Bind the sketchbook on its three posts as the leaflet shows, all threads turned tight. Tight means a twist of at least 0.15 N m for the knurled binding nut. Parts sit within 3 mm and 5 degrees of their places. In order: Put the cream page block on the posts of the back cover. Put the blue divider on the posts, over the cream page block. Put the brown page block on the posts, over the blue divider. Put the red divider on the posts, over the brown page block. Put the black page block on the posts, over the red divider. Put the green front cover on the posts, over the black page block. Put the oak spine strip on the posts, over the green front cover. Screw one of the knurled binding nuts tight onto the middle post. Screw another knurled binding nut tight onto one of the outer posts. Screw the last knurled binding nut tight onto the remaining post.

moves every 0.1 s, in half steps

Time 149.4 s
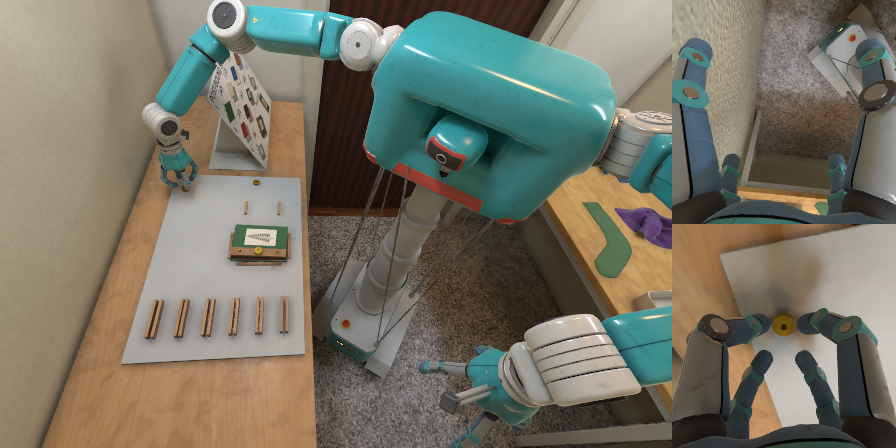C552 R406686419500600500566500424034t500476623i523500623m500523623r477500623e449585454 L565622270499600500412500548126t500573623i573500623m500427623r427500623e635553288

R502528499
R501522502t500501500r501500500
R501514502t500504498i494500498m500494498r506500498
R501508502t500504500i497500500m500497500r503500500
Rt500505500i496500500m500496500r505500500
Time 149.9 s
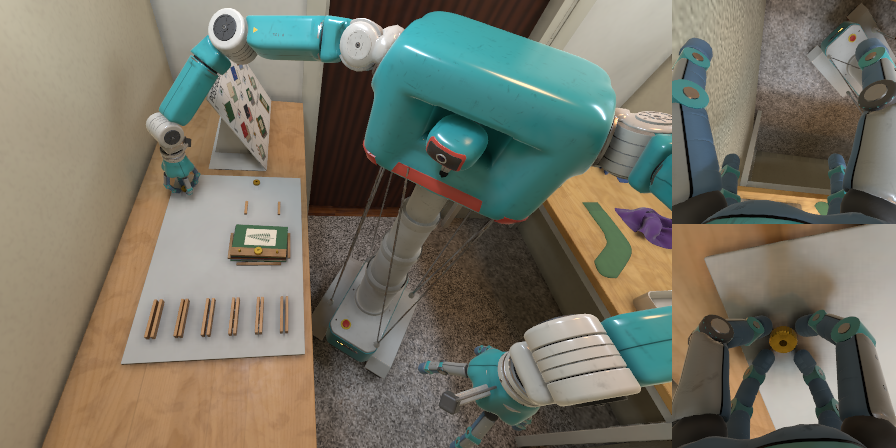C552 R406692418500600500566500425028t500479622i521500622m500520622r480500622e449590452 L565622270499600500412500548126t500573623i573500623m500427623r427500623e635553288

Ri497500501m500497501r503500501
Rt500504500i496500500m500496500r504500500
Rt500505500i496500500m500496500r505500500
Ri495500500m500495500r505500500
Rt500499500i500500501r501500500
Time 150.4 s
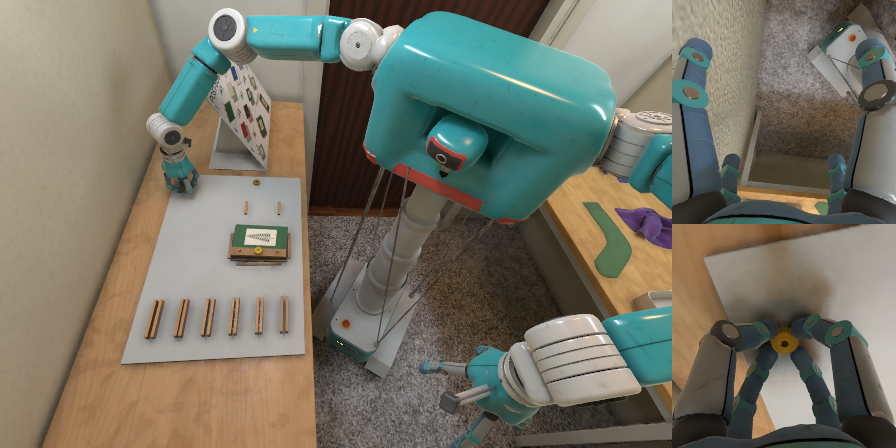C552 R406692418500600500566500425020t500484623i517500623m500517623r483500623e449590452 L565622270499600500412500548126t500573623i573500623m500427623r427500623e635553288

Rt500504498i495500497m500495497r506500497
Rt500508496i489500494m500489494r512500494
Rt500513494i484500491m500485491r517500491
R501498502t500511494
R500490500
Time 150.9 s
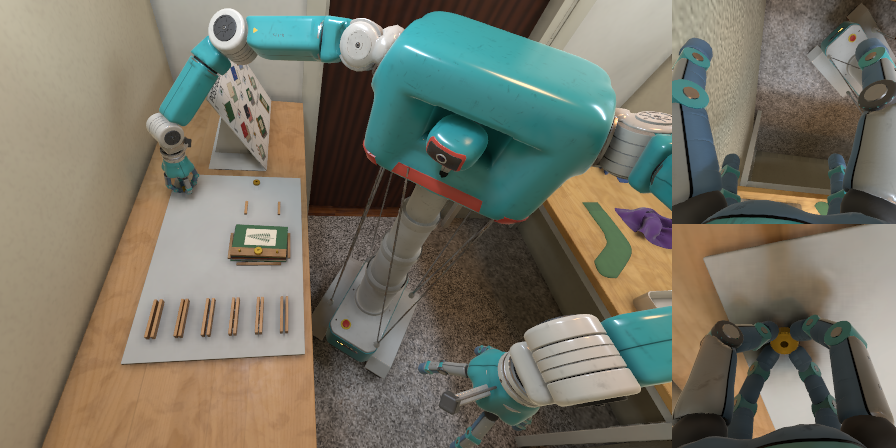C552 R406692418499600500566500425017t500485623i516500622m500515622r485500623e449590452 L565622270499600500412500548126t500573623i573500623m500427623r427500623e635553288

R502480499500498500500m500486493
R506464494500488500500
R514454486500474500500
R531454470500450500500
R546458453502428499500
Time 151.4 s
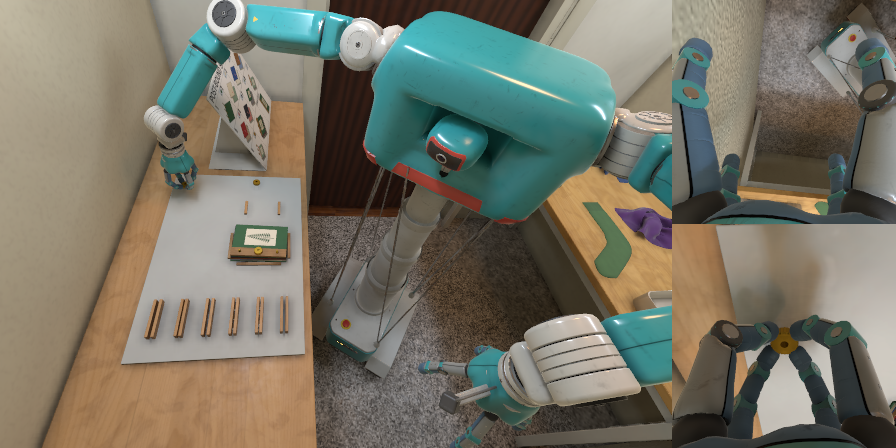C552 R410683415500600500580500440017t500485622i516500622m500515622r485500623e449583454 L565622270499600500412500548126t500573623i573500623m500427623r427500623e635553288

R560466439502418499500
R568476429500414500500
R575484424499416498500e493498476
R576488423499420498500
R576490423500424500500
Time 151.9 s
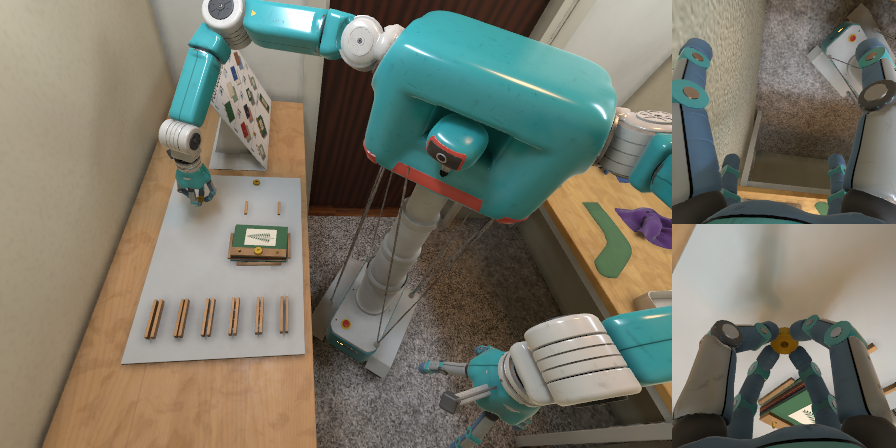C552 R428677396500600500599500513017t500485622i516500622m500515622r485500623e447581450 L565622270499600500412500548126t500573623i573500623m500427623r427500623e635553288

R578494422500424500500
R578496422500422500500
R576500423500420500500
R573502425500416500500
R571504429500412500500
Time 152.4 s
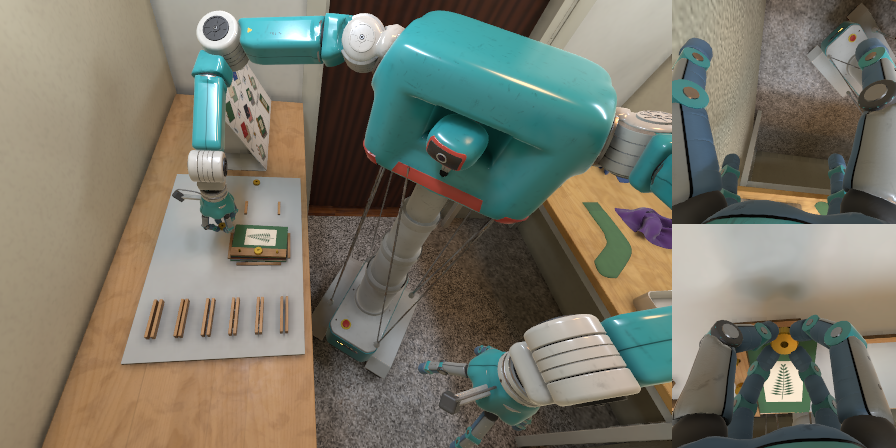C552 R448677374500600500563500578017t500485622i516500622m500515622r485500623e446588437 L565622270499600500412500548126t500573623i573500623m500427623r427500623e635553288

R561506440500412500500
R548506454500420500500
R530504473500440500500
R517500486500462500500
R507498496500482500500
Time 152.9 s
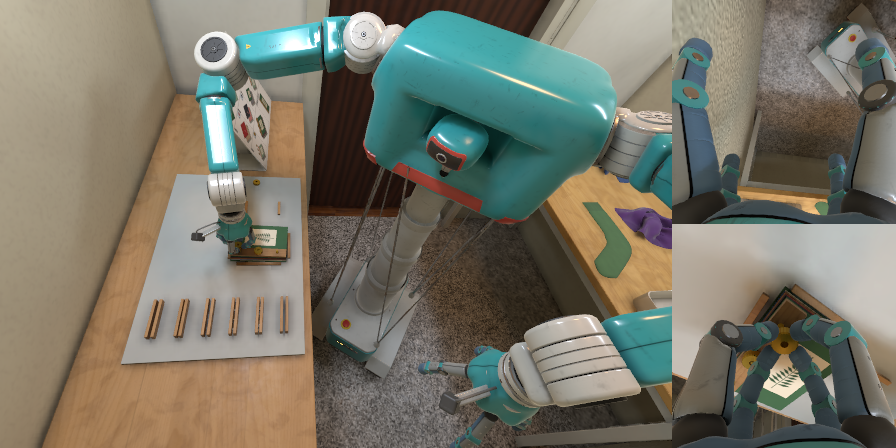C552 R459679363500600500505500600017t500485622i516500622m500515622r485500623e447593427 L565622270499600500412500548126t500573623i573500623m500427623r427500623e635553288

R503498501500494500500
hold
hold
Re497486492
R500498500e495472482
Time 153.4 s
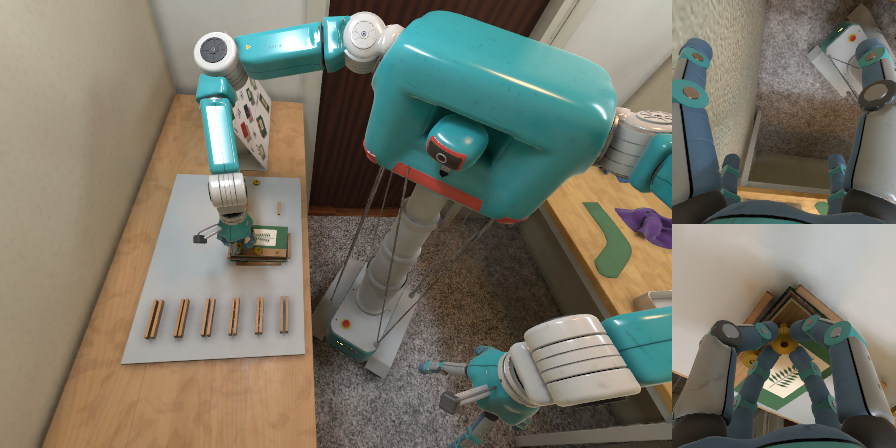C552 R459679363500600500502500600017t500485622i516500622m500515622r485500623e447592426 L565622270499600500412500548126t500573623i573500623m500427623r427500623e635553288

Re495464477
Re496466476
R501496502e497466478
Re500468474
R501496502e501468473
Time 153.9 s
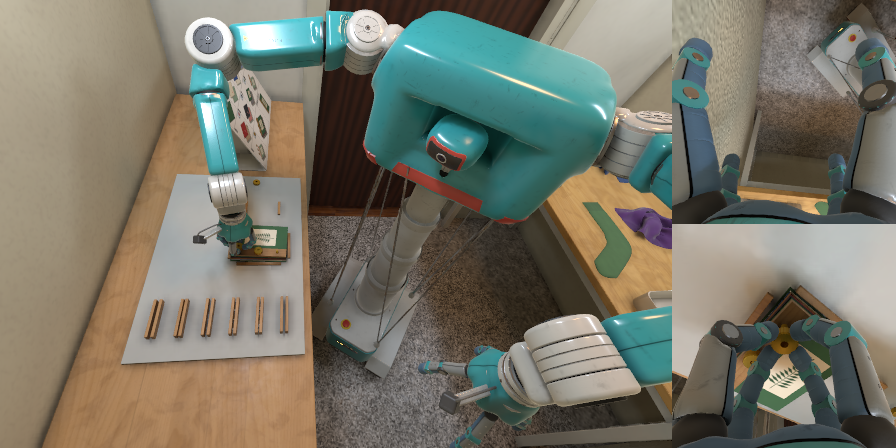C552 R459679363500600500502500600017t500485622i516500622m500515622r485500623e446583419 L565622270499600500412500548126t500573623i573500623m500427623r427500623e635553288

Re501464473
hold
Re501490490
Ri486499493r516499491
hold
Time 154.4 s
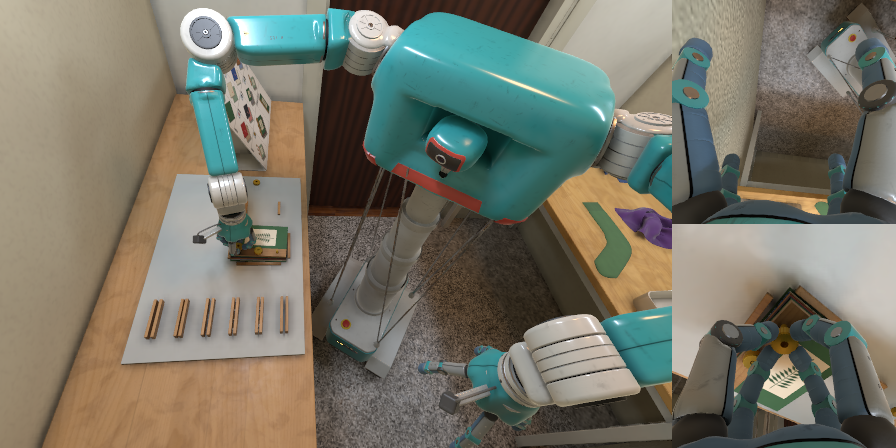C552 R459679363500600500502500600017t500485622i516500622m500515622r485500623e446578415 L565622270499600500412500548126t500573623i573500623m500427623r427500623e635554288

hold
hold
R501502502500488500500
R501506502500476500500
R501508502500478500500
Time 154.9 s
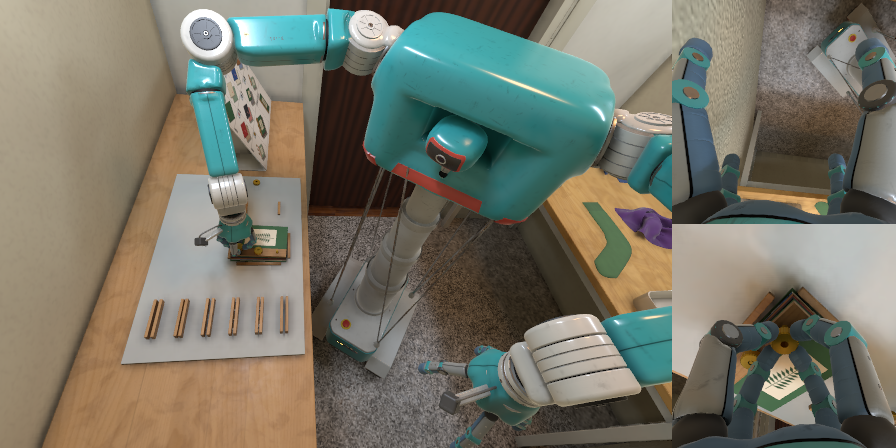C552 R459680363500600500496500600017t500485622i516500622m500515622r485500623e446578415 L565622270499600500412500548126t500573623i573500623m500427623r427500623e635554288

R501508502500486500500
R499508503500492500500
R498506501
R500504500
R503502501
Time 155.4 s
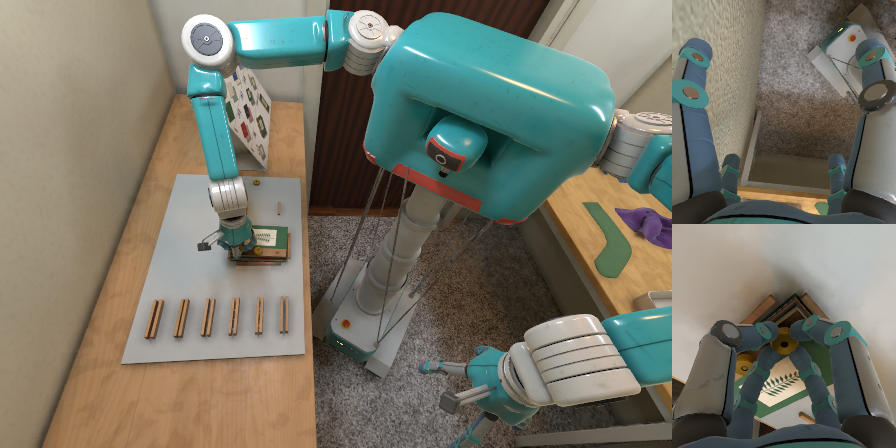C552 R459683363500600500487500599017t500485622i516500622m500515622r485500623e447580414 L565622270499600500412500548126t500573623i573500623m500427623r427500623e635554288

R501500502
hold
hold
R501498502498546501500
R501498502498594501500
R501498502500612500500i486499493m501486493r516499491e501506504
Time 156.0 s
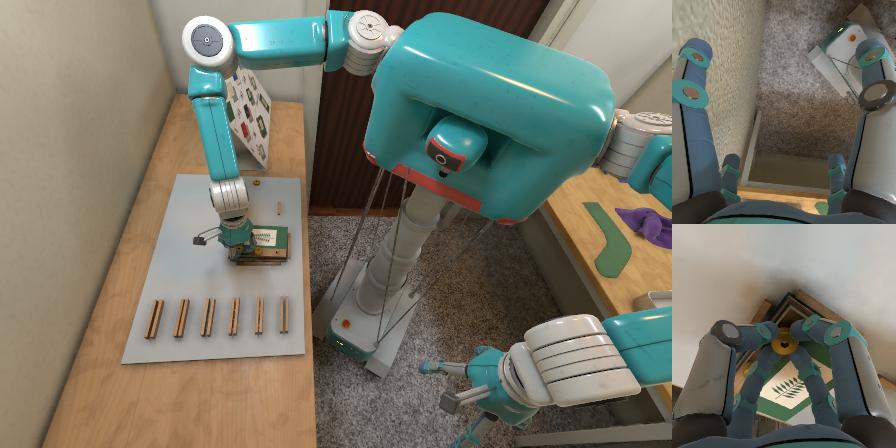C552 R459683363500600500520500598017t500485622i516500622m500515622r486500622e447581415 L565622270499600500412500548126t500573623i573500623m500427623r427500623e635554288

R501498502499612498500i485499493m501486493r515499491
R501498502499612498500i485499493m501486493r515499491
R502498503500612500500i485499493m501486493r515499492
R502498503500612500500i485499493m501486493r515499492e499504503
R502498503498612501500i486499493m501486493r515499492
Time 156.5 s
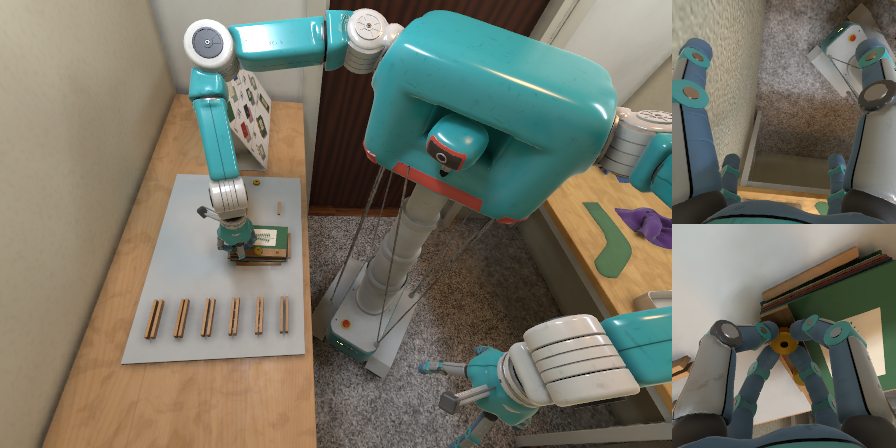C552 R459683363500600500595500532017t500485622i516500622m500515622r485500622e446583416 L565622270499600500412500548126t500573623i573500623m500427623r427500623e635553288

R502498503498612501500i486499493m501487493r516499492
R502498503499614498500i486499493m501487493r516499492
R502498503499614498500i486499493m501487493r516499492
R502498503500612500500i486498493m501487493r516498491e501508504
R502498503500612500500i486498493m501487493r516498491
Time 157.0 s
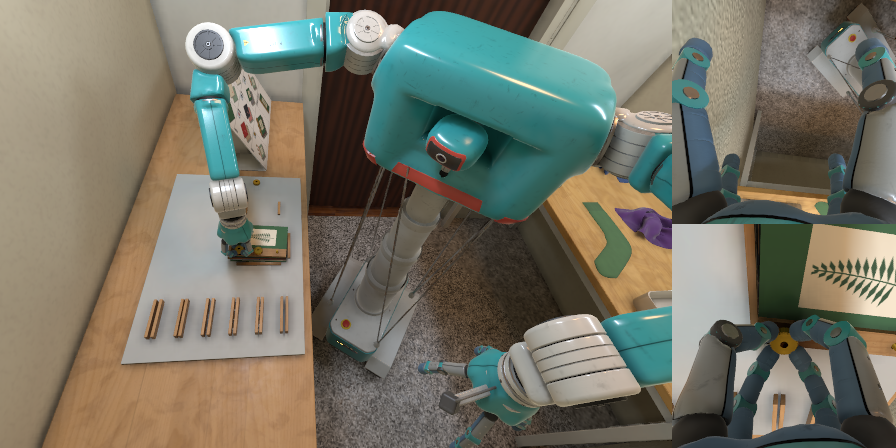C552 R459683363500600500575500434017t500485622i516500622m500515622r485500623e446585418 L565622270499600500412500548126t500573623i573500623m500427623r427500623e635553288

R502498503499612498500i486498493m501486493r516498491
R504498502497612499500i486498493m501486493r516498491
R504498502500612500500i486498493m501486493r516498491e501508504
R504498502499612498500i486498493m501486493r516498491
R503498501499614498500i486498493m501486493r516498491
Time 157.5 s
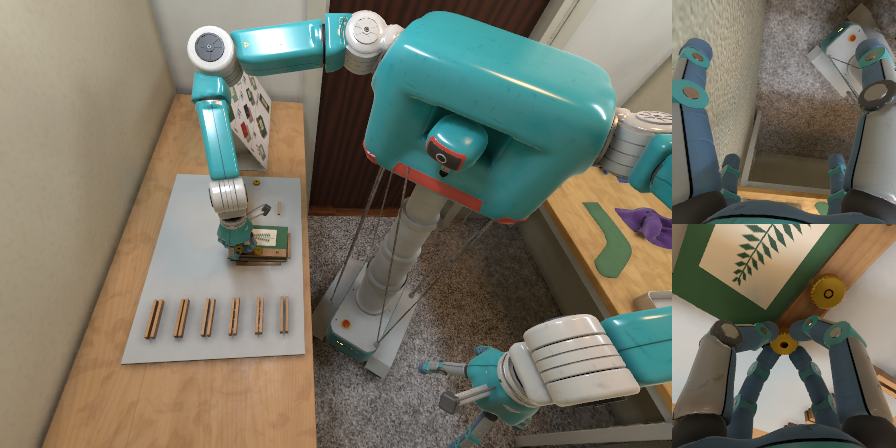C552 R459683363500600500481500402017t500485622i515500622m500515622r485500622e447588420 L565622270499600500412500548126t500573623i573500623m500427623r427500623e635553288

R502498503500614500500i486498493m501486493r516498491e502510506
R502498503498612501500i486498493m501486493r516498491
R501498502498612501500i486498493m501486493r516498492
R501498502499612498500i486498493m501486493r516498492e501508504
R501498502499612498500i486498493m501486493r516498492
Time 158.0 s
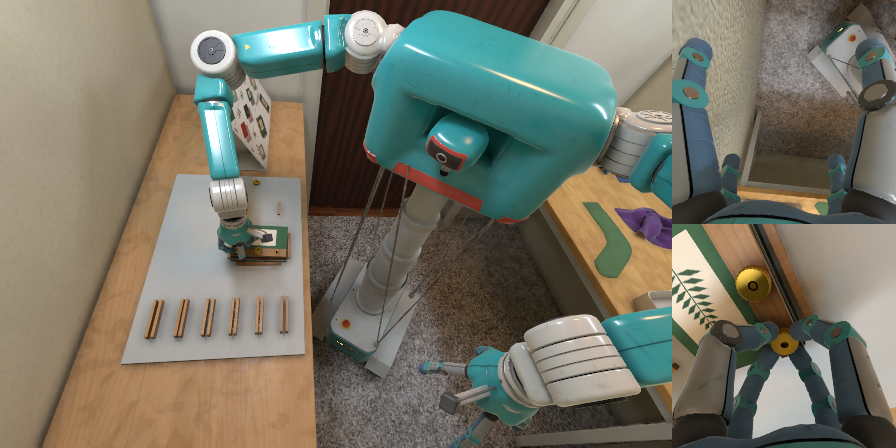C552 R459683363500600500405500468017t500485622i516500622m500516622r485500622e447590422 L565622270499600500412500548126t500573623i573500623m500427623r427500623e635553288

R501498502498612501500i486498493m501486493r516498492
R501498502498614501500i486498493m501486493r516498492
R501500502500614500500t500508497i489499495m501489495r512499494e502510503
R501500502500612500500t500503499i496500498m500496498r504500498
R501498502500604500500t500499500i501500500m500501500r499500500
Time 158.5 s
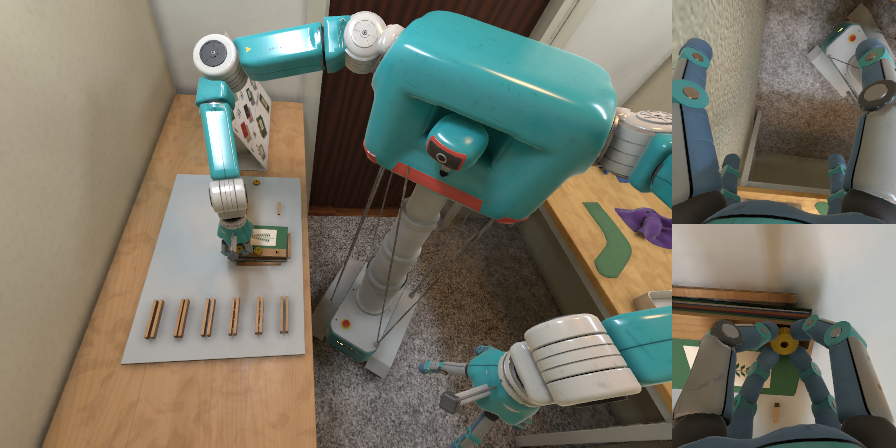C552 R459683363500600500425500566018t500484623i516500623m500516622r485500623e447593424 L565622270499600500412500548126t500573623i573500623m500427623r427500623e635553288

R501500502498566501500t500498500i502500500m500502500r498500500
R501500502498524501500t500497500i503500500m500503500r497500500
R501498502500504500500
hold
hold
